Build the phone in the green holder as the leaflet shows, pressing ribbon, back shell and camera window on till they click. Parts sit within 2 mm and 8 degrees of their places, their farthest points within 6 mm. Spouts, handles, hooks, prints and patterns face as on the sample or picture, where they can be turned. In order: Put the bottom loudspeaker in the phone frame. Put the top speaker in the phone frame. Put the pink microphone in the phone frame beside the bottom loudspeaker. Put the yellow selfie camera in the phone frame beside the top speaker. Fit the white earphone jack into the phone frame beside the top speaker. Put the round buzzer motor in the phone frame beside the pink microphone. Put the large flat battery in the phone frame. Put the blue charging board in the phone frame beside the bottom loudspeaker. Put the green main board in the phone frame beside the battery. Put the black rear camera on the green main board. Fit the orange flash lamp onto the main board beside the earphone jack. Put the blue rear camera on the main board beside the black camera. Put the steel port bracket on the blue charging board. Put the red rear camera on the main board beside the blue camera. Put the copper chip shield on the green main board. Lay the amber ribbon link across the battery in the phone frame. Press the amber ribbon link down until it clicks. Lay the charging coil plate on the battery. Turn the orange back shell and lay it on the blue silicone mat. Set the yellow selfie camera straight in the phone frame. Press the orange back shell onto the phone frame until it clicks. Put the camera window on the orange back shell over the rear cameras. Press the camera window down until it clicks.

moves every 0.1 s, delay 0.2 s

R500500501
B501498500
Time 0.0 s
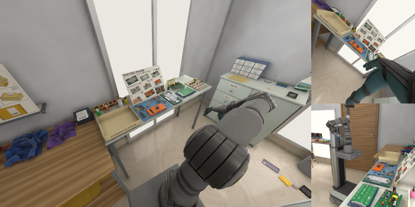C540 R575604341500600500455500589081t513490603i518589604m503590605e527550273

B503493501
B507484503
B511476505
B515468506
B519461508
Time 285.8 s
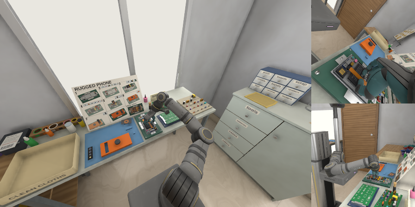C539 R492644368500600500411500455005t514527590i515553591m506537561e563621327

R498498505500511500500
Rt500503500i500495500
Ri500495500
R500500500t500502500
R500502500t500503500i500496499
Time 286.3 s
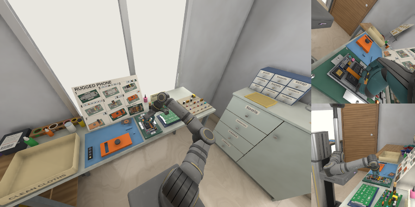C539 R492644369500600500407500464000t514532590i516546592m506536562e564621326

R500504500t500503500
R500505500t500504500i500498500
R500505500t500500499i500499499
R500506500t501502498i501497498m500500499
R500507500t501505497i501494497m500500497
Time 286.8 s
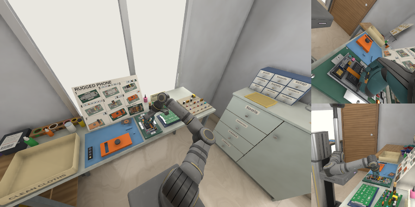C539 R492644369500600500407500464000t514534591i516543591m506536562e565621326

R500507500
Rm500500497
Rm500500497
hold
Rm500500497
hold
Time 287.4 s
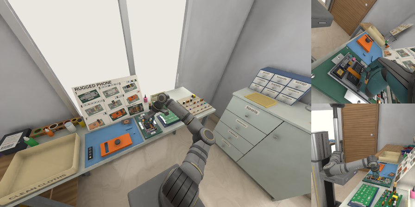C539 R492645369500600500407500464000t514534589i516542590m506537557e565621326

hold
Rm500500498
R500504500
R500503500
R500500500m500501499
R500496500
R500495500
R500495500
Rt501506497i501495497
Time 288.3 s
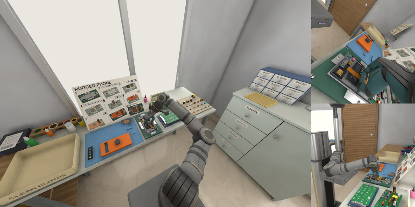C539 R492645369500600500407500464000t514534590i516542591m506537553e565621326

hold
hold
hold
R496498501500503500500t501503498i500498498
R491496502500506500500t500493501i499509501m499499504
R486496503500513500500t499483502i497521501m500498505e500499500
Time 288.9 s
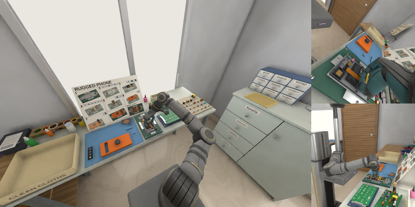C539 R492644369500600500407500464000t514534590i516542591m506538553e565620326

R483496504500518500500t498480502i497524501m500499505e501499499
R482497504500523500500t499484501m500500505
R482497504500525500500t500490500m500501505
R481499503500525501500t500496499
R481499503501525501500
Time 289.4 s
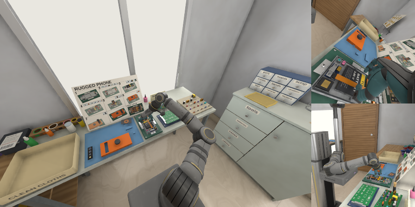C539 R486642370500600500401500487025t513513592i513566592m506536560e565618325

R481499503501525501500e502490498
R481499504501526500500e501490499
R481499504500526500500e499487500
R481499504500525500500
R481500504500525501500
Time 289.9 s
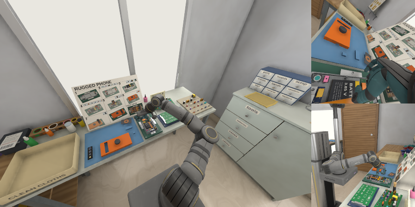C539 R479641371500600500402500518027t513512591i513567592m506537562e566615325

R481500504500525501500
R481500504500525501500
R481500504500525500500e489478504
R481500503500525500500e485479506
R481500504500526500500e483481507
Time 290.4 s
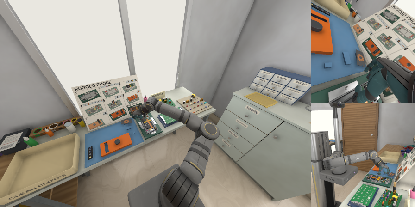C539 R472642373500600500413500550027t513512591i513567592m506537562e564608325

R481500504501526500500
R481500504501526500500
R481501503501526500500
R481501503500525501500
R481502504500525501500
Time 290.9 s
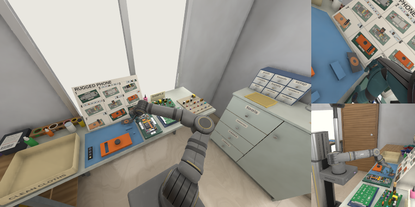C539 R464642374500600500435500576027t513512591i513567592m506537562e557600328

R481502504500525501500
R481503504500526500500e466490509
R482503504501525500500e465493509
R485505503501523500500
R488505503501518500500
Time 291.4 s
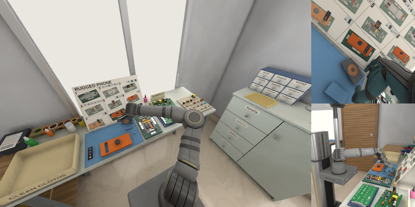C539 R457643376500600500465500594027t513512591i513567592m506537562e546594331

R492504502500512500500
R496502501
hold
hold
hold
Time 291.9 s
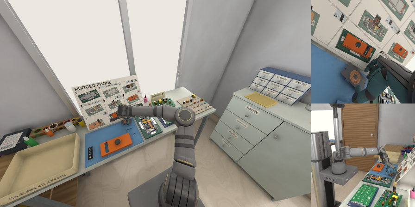C540 R446645381500600500484500599027t513512591i513567592m506537562e530592337

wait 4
R500505500
R501509500500499500500
R501511500
R501509500
R500506500
R500503500
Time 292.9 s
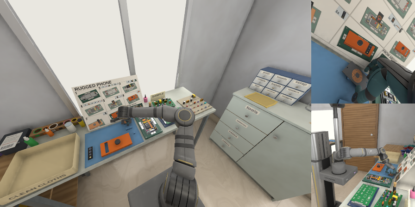C539 R453647376500600500484500599027t513512591i513567592m506537562e537593333

hold
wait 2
Rt501505500i501495500
hold
Ri501495500
Rt500499499i500499499
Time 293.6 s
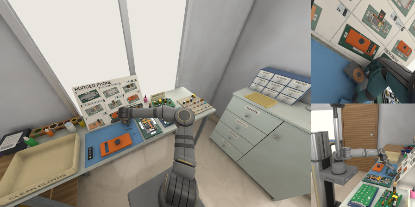C539 R453648376500600500483500599025t513514591i513565592m506537562e537593333

Rt500501499i500497499m500500498
Rm500500497
Rt500502500
Rt500503500m500500497
Ri500497500m500500497
hold
Rm500500497
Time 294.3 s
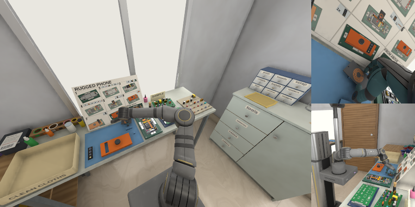C539 R453648376500600500483500599023t513515591i513564591m506537559e536593333

hold
hold
R501498500500499500500
R504494500500498500500
R514489498500495500500
R526485496500493500500e531497490
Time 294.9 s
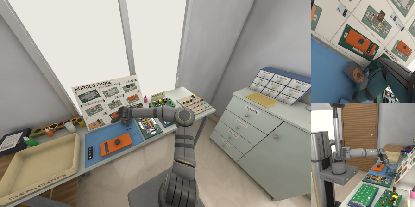C539 R453648376500600500483500599023t513515591i513563592m506537555e537593333

R538485494500491500500e544498485
R547487492500490500500e551500480
R552490491500490500500e554502475
R554493491500490500500e555505470
R555496490499490500500e553509467
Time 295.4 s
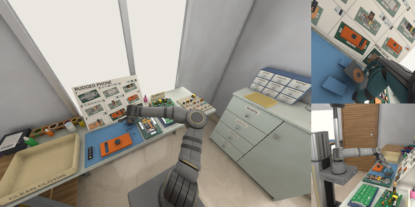C539 R465643374500600500473499596023t513515591i513563592m506537555e548592329

R554498491499490500500t500503499i501496498e550512465
R551500491499490499500e545514465
R545502493500490499500
R534504494500491500500
R522504497500493500500
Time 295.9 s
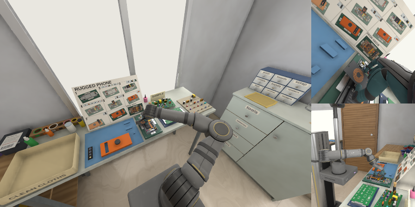C539 R486642371500600500460500592023t513515591i514563591m506537555e569596317

R512503498
hold
hold
hold
hold
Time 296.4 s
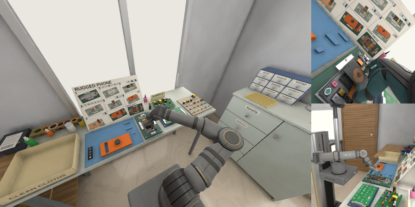C539 R493643369500600500453500589023t513515591i514563591m506537555e577599309

hold
hold
hold
hold
R499501501500499500500
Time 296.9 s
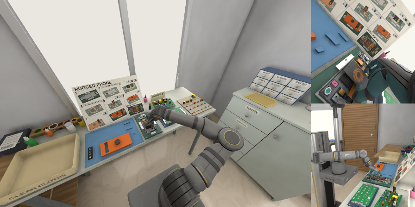C539 R493643369500600500453500589023t513515591i514563591m506537555e577599309

R499503501
R499504501
R500504501
hold
hold
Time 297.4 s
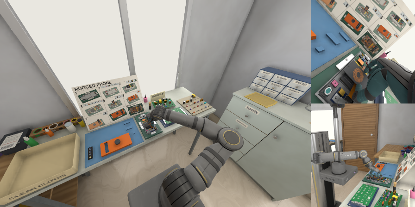C539 R493644370500600500453500588023t513515591i514563591m506537555e577600310

hold
Ri500497500
Rt500501500i500499500
Rt500499500i500501500
Rt500498500i500501500
Rt499497500i500502500
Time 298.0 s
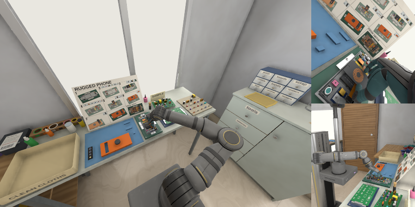C539 R493644370500600500453500588023t513515591i514564591m506537555e577600310

Ri500503500m500500501
Rt500499500
hold
hold
hold
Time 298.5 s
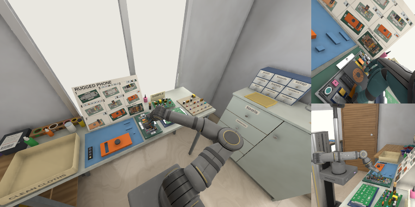C539 R493644370500600500453500588027t513512591i514567591m506537556e577600310

R499496500
R498493500500499500500
R494491496500498500500m500500501
R488492491500496500500m500499504
R476493482500493500500i499500500m500500504
R465495474499490500500m500500504e488496514
R458496468500488500500e484495517
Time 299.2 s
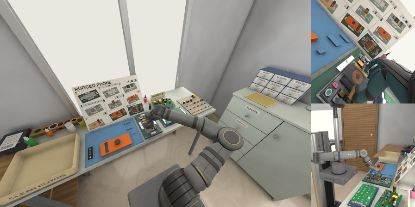C539 R491642368500600500451500587027t513512591i514567591m506536559e576599310

R454497465500487500500m500500502e481495520
R453498464500487500500e478493521
R453499464500487500500e474492522
R453500464499487500500e472492522
R453501464499487500500e469492522
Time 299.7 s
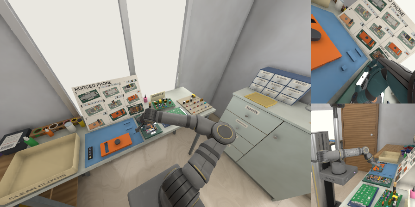C539 R477641357500600500439500579027t513512591i513567591m506537562e570597316

R453501464500486500500e466493522
R453501464500486500500
R456502467500486500500
R461503471500487501500
R471504478499489501500
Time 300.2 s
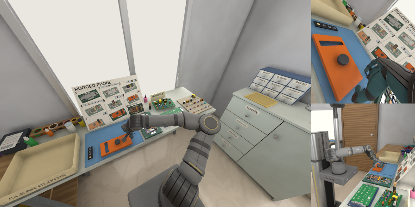C539 R457641341501600500424500565027t513512591i513567591m506537562e555592326

R481504485500490501500
R490503492
hold
hold
hold
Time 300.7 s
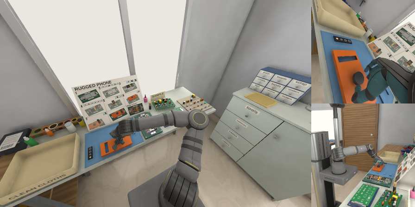C539 R447642334500600500416500554027t513512591i513567591m506537562e549592329

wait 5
R501504501t500501500i500499500
R501509501t500504499i500497499m500500499
R501511501t500501500i500499500m499500500e500506503
R500509500t500503500i500497500m500500499
R500505500t500499500i500499500m500500501
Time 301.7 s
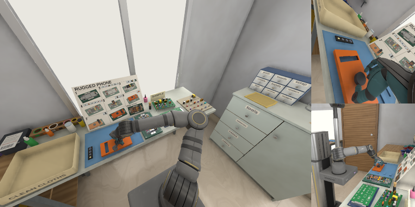C539 R447645334500600500416500554024t513514590i513565591m505537562e549593329

Rt500502500i500497500m500500499
Rt500499500i500501500m500500501
hold
Rt500499500
hold
Rt501504500i501495500
hold
Rt501504500
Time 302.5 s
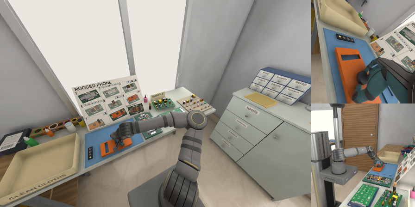C539 R447646334500600500416500554024t513514590i513565591m505537562e548594330

Ri500495500
Rt500502500
Rt500498500i500499500
Rt500502499i501497499m500500498
Rt500506498i501494497m500500497
Rt500509498i501493497
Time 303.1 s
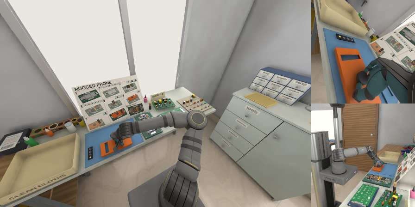C539 R447646334500600500416500554018t514517591i514559591m505537562e548594330

Rt500509498i501491497m500500497
Rt501509498m500500497
Ri501491497
Rm500500497
hold
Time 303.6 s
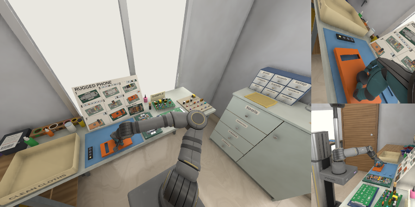C539 R447646334500600500416500554016t514519590i514558591m505537558e548594330

hold
R501497501499503500500i502490497m500500498
R503494502499506500500
R508489507500513500500
R515486512500519500500m500501498
R521486517500524500500
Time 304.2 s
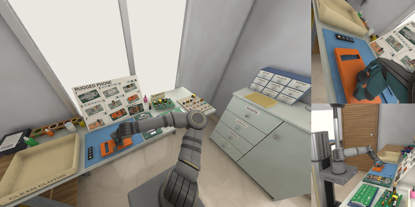C539 R447646334500600500417500556015t514519591i515558592m505537554e548593330

R525487520500526500500
R526490522500527500500
R527492523500527499500e508490490
R527494523500527499500
R527494523500527499500
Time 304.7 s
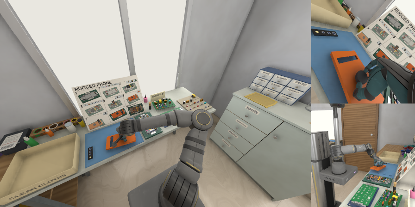C539 R455640341500600499440500580016t514519591i515558592m505538553e552587325

R527495523501527500500
R527496522501527500500
R528497522500527500500
R528498522500527500500e502493494
R528498523500527499500e500494495
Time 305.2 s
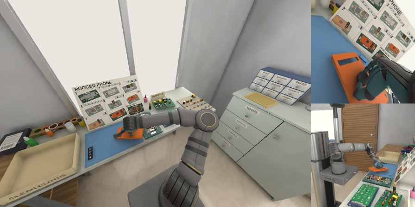C539 R465639349500600500469500595016t514519591i515558592m505538553e554584322

R528499523500527499500
R527499523500527499500
R527499523500527500500
R527499523501526500500
R528500522501526500500e497496499
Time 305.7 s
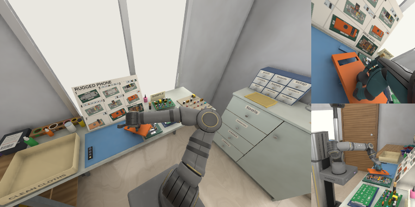C539 R477638358500600499509501600016t514519591i515558592m505538553e554581319

R528501522501526499500e496498501
R526502521500526499500
R521504518500524499500
R515503513500520500500
R509503507500513500500
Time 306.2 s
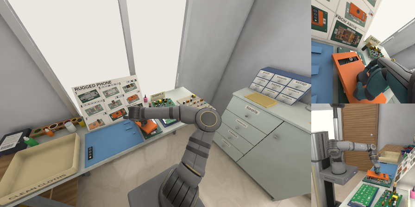C539 R487638367500600500543500590016t514519591i515558592m505538553e552580320

hold
hold
hold
hold
hold
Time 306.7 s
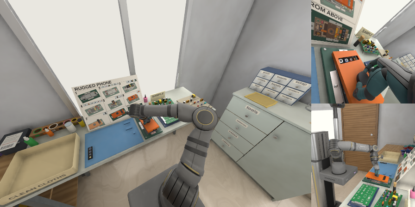C539 R490639369500600500555500583016t514519591i515558592m505538553e551579320

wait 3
R499499501502503504500
R498498501504505507500
R497497503504505507500
R495497505
R495497506
R495498506
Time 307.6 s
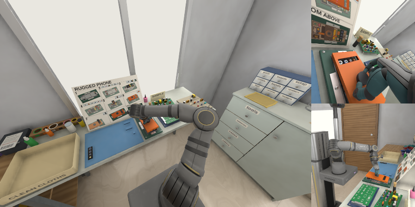C539 R490639370495600503559501581016t514519591i515558592m505538553e552579320

R497499504
hold
hold
hold
hold
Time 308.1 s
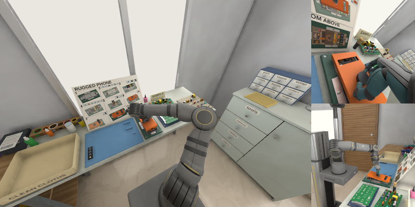C539 R488638371494600504559501580016t514519591i515558592m505538553e550579320

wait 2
R500497501
R499494502
R499488502
R498484503e499499500
R497481502
R494479501
R491481497
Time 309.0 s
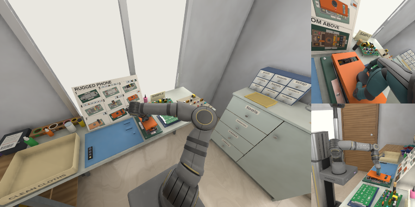C539 R488636372494600504559501580016t514519591i515558592m505538553e550579320

R485483493
R474487485500500499500
R462490477e469494508
R450494470499500498500e457489506
R443498465e449488503
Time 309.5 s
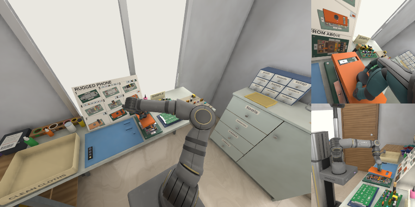C539 R483629370494600503559501580016t514519591i515558592m505538553e547577320

R440503463499500498500e442485497
R439507462499500498500e440489495
R440513462
R442519463498500499500e440502496
R451525469499500499500e448508498
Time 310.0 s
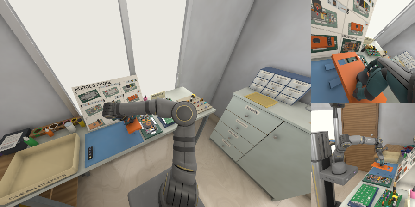C539 R460629356497600502560500580016t514519591i515558592m505538553e523572321

R461529476499500498500
R476527485
R487522492499500499500
R495517497
R499514499
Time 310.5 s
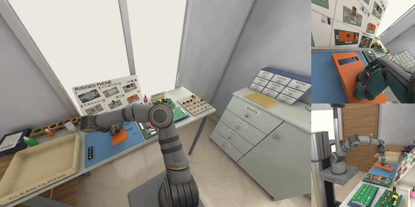C539 R444637346500600501560499580016t514519591i515558592m505538553e508575321

R500512500
R501510500
R501507500
R501505501
hold
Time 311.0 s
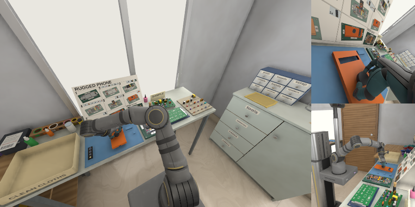C539 R443643345500600500560500580016t514519591i515558592m505538553e505577322

R500501501
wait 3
Rt501506498i501492497
Rt500502499i500497499
Rt500499500i500501500
Ri500501500
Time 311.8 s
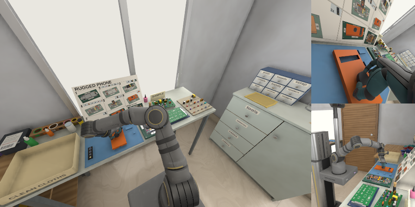C539 R443645345500600500560500580016t514519591i515558592m505538553e505578322

Rt499497500i500501500
Rt499497500i500502500
Rt499495500i500504500
hold
Rt500499499i499503499m500499504
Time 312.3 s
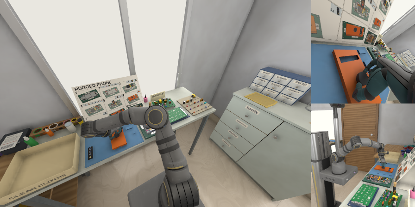C539 R443645345500600500560500580020t514516591i515561592m505538553e505578322

Rm500498506
Rm500499506
Rt500501500m500500505
Rm500501504
Rm500500503
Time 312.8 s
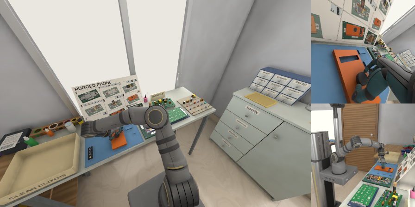C539 R443645345500600500560500580023t514514590i514564591m505536558e505578322

Rm500500502
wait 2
R501496500
R501493501
R503490503500497499500
R506490507501494499500
